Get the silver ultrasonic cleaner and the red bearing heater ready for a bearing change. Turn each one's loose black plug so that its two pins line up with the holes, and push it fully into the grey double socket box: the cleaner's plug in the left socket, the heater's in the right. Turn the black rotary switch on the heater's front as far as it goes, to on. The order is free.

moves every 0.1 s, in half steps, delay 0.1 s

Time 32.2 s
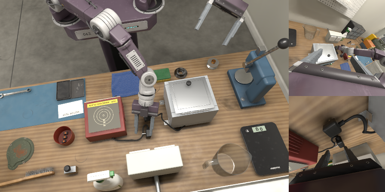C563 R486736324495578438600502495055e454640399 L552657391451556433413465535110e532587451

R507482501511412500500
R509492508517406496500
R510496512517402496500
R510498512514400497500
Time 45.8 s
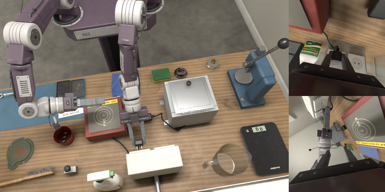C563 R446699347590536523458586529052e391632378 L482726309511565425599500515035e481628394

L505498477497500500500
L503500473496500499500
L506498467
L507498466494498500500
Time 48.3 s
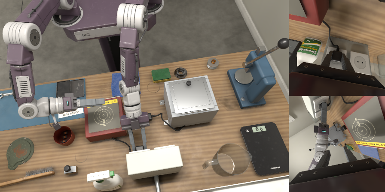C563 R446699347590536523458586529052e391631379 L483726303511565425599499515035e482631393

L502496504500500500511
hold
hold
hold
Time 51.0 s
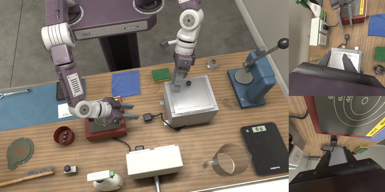C563 R479726346566572522458511590049e421637379 L521686358482588456490543590046e511585431

R525516499506520511500 L552450567511444551500
R506506500 L533466544508464532500
R499502499500502500500 L515482522504480517500
L503492508
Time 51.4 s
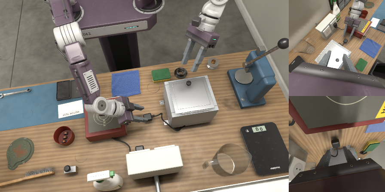C563 R487732345561578516474500597049e427640381 L534676372470582452442524578046e516583441

R497498500
hold
L500498503
hold
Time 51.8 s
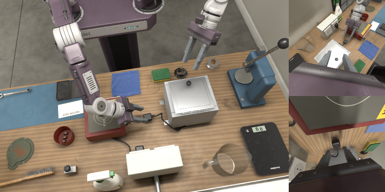C563 R487732345561577516474500597049e427639381 L534675373469582452440523576046e516582442

hold
L496498502
R496498502 L493498502
hold
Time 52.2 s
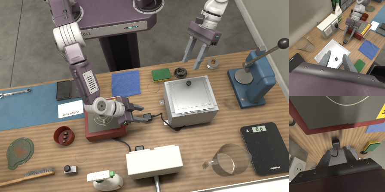C563 R487732345561577516474500597049e427639381 L534675373469582452440523576046e516583441

hold
hold
R500504503
R503510503
R509522505500502500500
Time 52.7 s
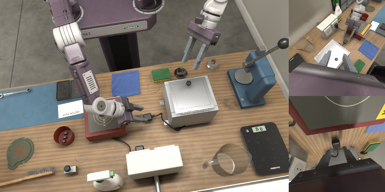C563 R487732345561577516474500597049e427640381 L534675373469582452440523576046e516582442

R516534506500504500500
R520542508500504500500
R519540506500504500500
R512528505
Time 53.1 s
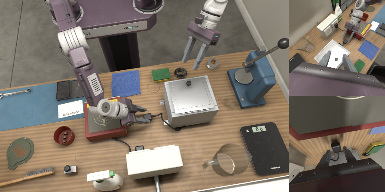C563 R490740346561578516476500597049e430648381 L534675373469582452440523576046e516582442

R506516503
hold
hold
hold
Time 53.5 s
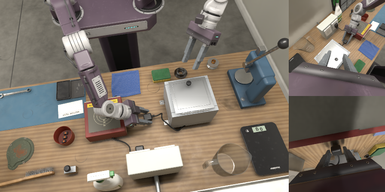C563 R492743346561578515477500597049e430650382 L534675373469582452440523576046e516582442

R497498503500502500460
R497498503500502500460
R499498501499500499460
R499498501499500499465
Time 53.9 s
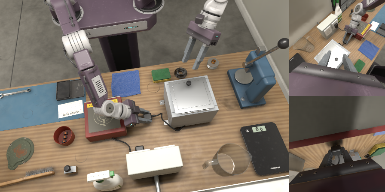C563 R492743347561578514478500597035e430650382 L534675373469582452440523576046e516582442

R497498503500500500500
hold
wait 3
R499494501
R500486500497498500500
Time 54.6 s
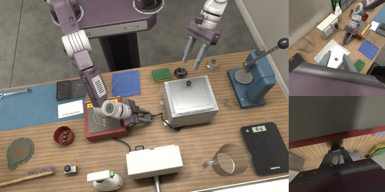C563 R492743347561578514477500597035e430649382 L534675373469582452440523576046e516582442

R504468493482492499500
R508454486465486500500
R512452475446474505500
R517460467430464511500
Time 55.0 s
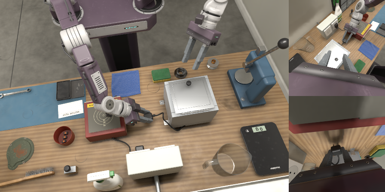C563 R493738344561579507472513595035e432641383 L533675373469582452440523577046e516582442

R518466460419458520500
R518470457418456528500
R515476463432462530500
R513482468445470528500
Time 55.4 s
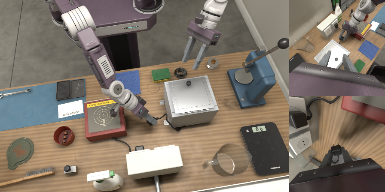C563 R497731336552583478443552564035e438629389 L534675373469582452440523576046e516582442

R511484470450472528500
R513486463445468539500
R518486451434462551500
R523486445434464557500
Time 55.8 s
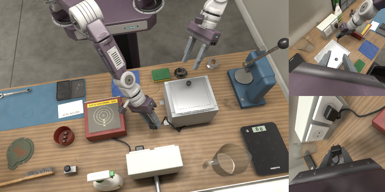C563 R500728329540581456419553525035e445627394 L533675373469582452440523576046e516582442

R523488448442470561500
R519494455451476556500
R517496461461482548500
R510498474473490532500
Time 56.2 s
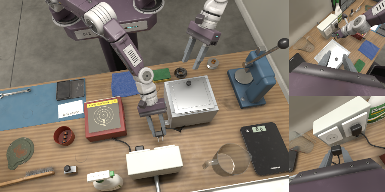C563 R504726318521570431402517488035e454638399 L534675373469582452440523576046e516582442

R505498488486496515500
R501498496494498503500
hold
hold
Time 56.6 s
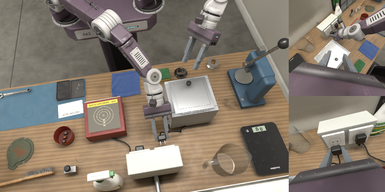C563 R506726314514564424402500482035e456647401 L534675373469582452440523576046e516582442

R500498494
R502496489
R502496483
R501498482499500499500
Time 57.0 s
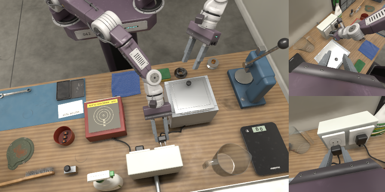C563 R506726313514564424402500482035e456650400 L534675373469582452440523576046e516582442

R502498477
R503498479496500499500
R503498479
R503498479
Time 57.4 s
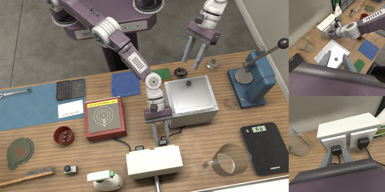C563 R507726309513563423402500483035e454658400 L533675373469582451440523576046e516582442

R502498483e492558506
hold
hold
hold
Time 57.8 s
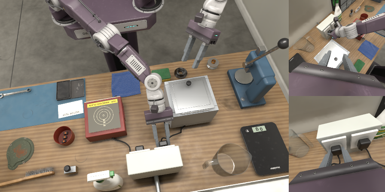C563 R507726308513563423401500483035e453665401 L533675374469582451440523576046e516582441

hold
R501498484
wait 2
R501498482497496497500
R501498479
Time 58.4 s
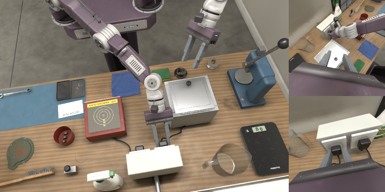C563 R507726308513563423401500483035e453665401 L533675374469582451440523576046e516582441

hold
hold
R502498480497498497500
hold
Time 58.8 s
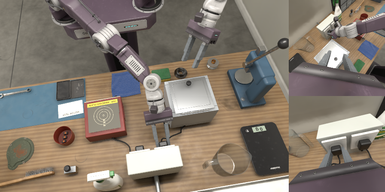C563 R507726308514563423402500482035e453665400 L533675374469582451440523576046e516582441

hold
hold
R501498479498496496500
hold
R501498479500494497500
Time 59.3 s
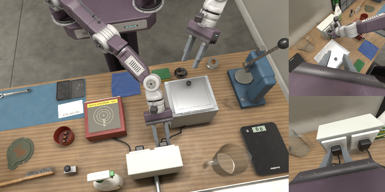C563 R507726307515563424402501481035e453665400 L533675374469582451440523576046e516582441

Re494504492
hold
hold
hold
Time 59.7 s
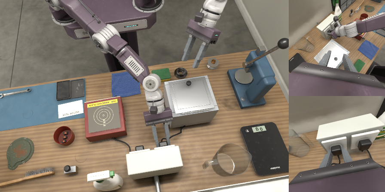C563 R507726307515563424402500481035e452666400 L533675374469582451440523576046e516582441

R502498480497496497500
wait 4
Re500494492
Re501480490 L500500492
R502496480e501476490 Le493510507
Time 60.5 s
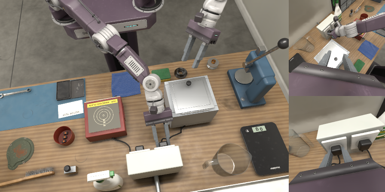C563 R507726307515563424402501481035e453665400 L533675374469582451440523576046e516582441

Re501478490 Le492514509
Re500484492 Le491520510
Re500490492 Le489524512
Re498496493 Le488528513
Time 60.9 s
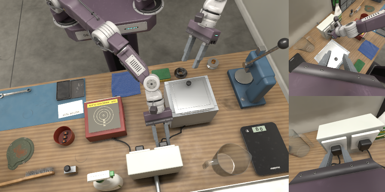C563 R507726307515563424402501481035e454660399 L533675374469582451440523576046e515585443

Re497500494 Le488532513
Re494504495 Le486534512
Re494508495 Le489536512
Re493512496 Le491536510
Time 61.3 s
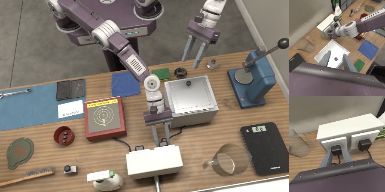C563 R507726307515563424402501481035e454658398 L533675374470582451440523576046e512592445

Re493514496 Le491536510
Re493516496 Le492538509
Re493518496 Le493540507
Re494520497 Le495536506
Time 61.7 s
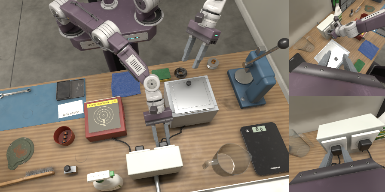C563 R507726307515563424402501481035e454659399 L533675374470582451440523576046e510600447

Re494518497 Le496530504
R502498480e494518497 Le497524503
Re496516496 L500504494e499520501
Le500514500
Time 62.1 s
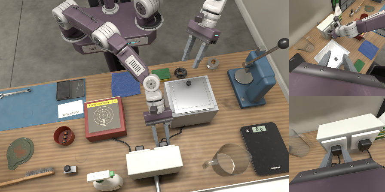C563 R507726307515563424402501481035e453662399 L533675374470582451440523576046e508607449

hold
hold
hold
hold
R503498476
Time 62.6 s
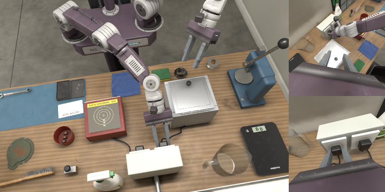C563 R507726307515563424402501481035e453662399 L533675374469582451440523576046e508608449

R503498473
R504498469496498496500
R504498466
hold
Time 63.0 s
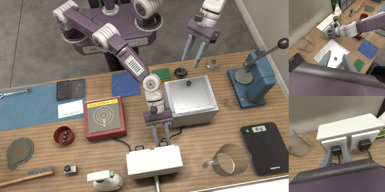C563 R507726307515563424402501481035e453664399 L533675374469582451440523576046e509608449

hold
hold
R502498480
R501498490 L500502492
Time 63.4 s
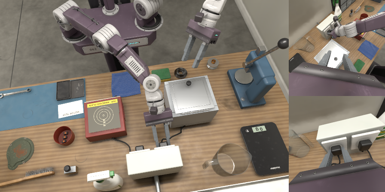C563 R507726307515563424402501481035e453664399 L533675374469582451440523576046e509608448

R499498499497498497500
R497498506
R497498506 L496498502
hold
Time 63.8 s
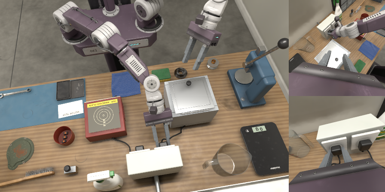C563 R507726307515562423402501481035e453660400 L534675372469582452440522577046e508608449

hold
hold
hold
R497498506501498499511
R499498504
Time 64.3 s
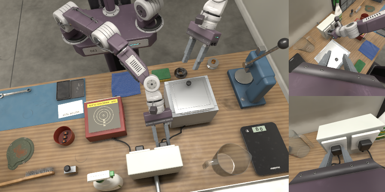C563 R507726307515562423402501481035e453660400 L534675373469582452440523576046e508608449

hold
hold
hold
hold
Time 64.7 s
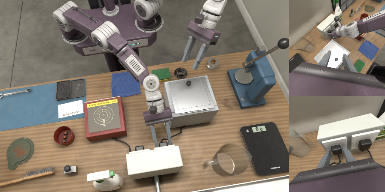C563 R507726307516562424402502480046e453660400 L533675373469582452440523576046e508608449

L499498501
R496498502
hold
hold
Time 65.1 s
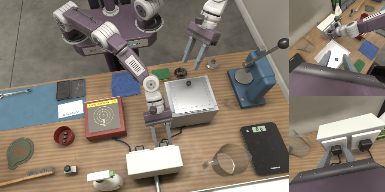C563 R507726307516562424402502480046e453660400 L534675373469582452440523577046e508608449

hold
hold
R497496506
R495488514
R491480522
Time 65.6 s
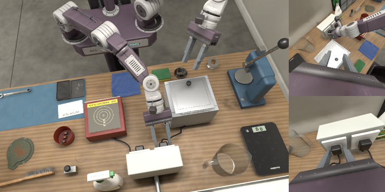C563 R507726308516562424402502480046e453660400 L534675373469582452440523576046e508608449

R490474529500502500500
R487470535
R475468545504496496500
R464470554508490488496
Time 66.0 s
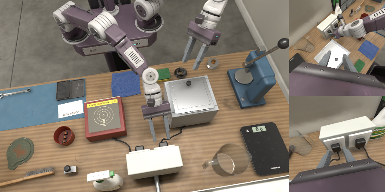C563 R505721314517562424402502480046e452651403 L534675373469582452440522577046e508608449

R453482563516486482500 L496498502
R446494570524484476497
R440502580537486474500
R436510591547490475497
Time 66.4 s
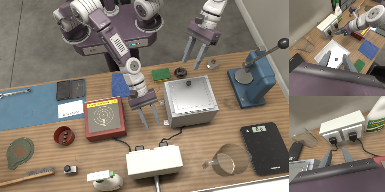C563 R496717327533568435406519472039e441633407 L533675373469582452440522577046e508608449

R448508577544494481500
R460508558534496490500
R467510545527498500500
R468510541524500503500
